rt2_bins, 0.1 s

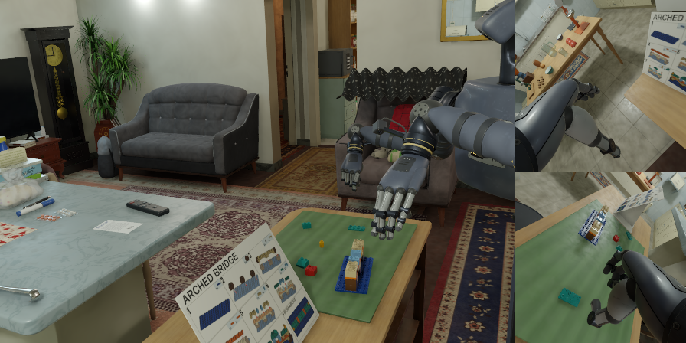R 160 -595 171, 0 0 -100, 65 76 0, 32, tips 16 14 108, 15 79 109, 6 44 74, -10 40 66, -21 39 60. L 532 161 395, 0 0 -100, -91 -42 0, 96, tips 15 12 123, 21 -106 124, 4 -106 125, -13 -107 122, -28 -104 102. Base. Camera 1082 935 792, -31 -90 -29, -94 35 -6

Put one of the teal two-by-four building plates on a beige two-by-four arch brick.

0 128 128 119 128 128 128 181 128 130 128 128 126 128 128 128 127 128 127 127 128 128 127 128 128 128 128 128 128 0 128 128 128 128 128 128 128 128 128 128 128 128 128 128 128 128 128 128
